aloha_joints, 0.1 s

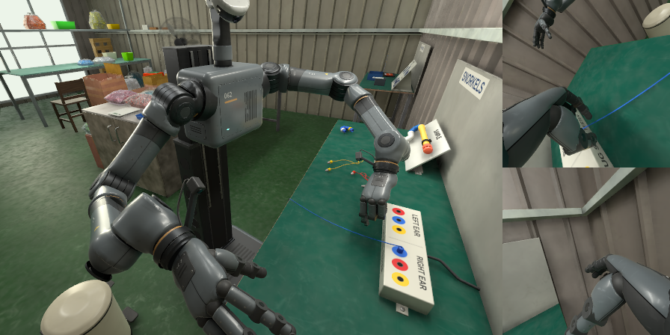R joints -14 45 31 103 -102 35 -154, 557 -455 243, 69 50 -52, 70 -64 32, 96, tips 17 -13 122, 29 106 123, 6 107 125, -18 107 121. L joints 78 46 -92 73 -47 39 98, 613 5 84, 25 -4 -97, 8 100 -2, 13, tips 17 -26 123, 25 -67 125, 6 -44 75, -13 -40 66. Torso joints 632. Base. Camera 651 -610 559, -53 67 -51, 79 62 0
[1.356, 0.807, -1.611, 1.266, -0.827, 0.676, 1.703, 0.13, 0.017, -0.026, 0.123, 0.025, -0.067, 0.125, 0.006, -0.044, 0.075, -0.013, -0.040, 0.066, -0.246, 0.789, 0.539, 1.797, -1.775, 0.609, -2.695, 1.00, 0.017, -0.013, 0.122, 0.029, 0.106, 0.123, 0.006, 0.107, 0.125, -0.018, 0.107, 0.121, 0.632, 0.000, 0.000, 0.000]

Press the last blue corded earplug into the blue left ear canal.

[1.352, 0.713, -1.635, 1.178, -0.797, 0.728, 1.742, 0.13, 0.017, -0.026, 0.123, 0.026, -0.067, 0.125, 0.006, -0.044, 0.074, -0.013, -0.040, 0.067, -0.246, 0.789, 0.539, 1.796, -1.776, 0.609, -2.695, 1.00, 0.017, -0.013, 0.122, 0.029, 0.106, 0.124, 0.006, 0.107, 0.125, -0.018, 0.107, 0.121, 0.631, 0.000, 0.000, 0.000]
